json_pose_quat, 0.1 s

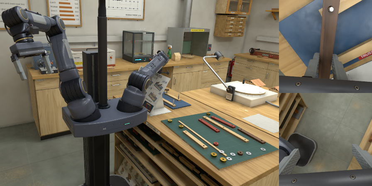R 253 -390 441, 35 20 -91, 50 -86 0, 110. L -341 642 63, 5 -3 -100, 83 -56 6, 25. Base. Camera 1176 -498 675, -80 50 -33, 52 85 4
{"right": {"position": [0.253, -0.390, 0.441], "rotation": [0.053, -0.944, -0.256, -0.201], "gripper": 0.110}, "left": {"position": [-0.341, 0.642, 0.063], "rotation": [0.024, 0.883, 0.469, 0.014], "gripper": 0.025}, "base": [0.000, 0.000, 0.000]}

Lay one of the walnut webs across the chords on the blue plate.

{"right": {"position": [0.253, -0.389, 0.441]}, "left": {"position": [-0.342, 0.644, 0.062], "rotation": [0.021, 0.882, 0.470, 0.015], "gripper": 0.013}}
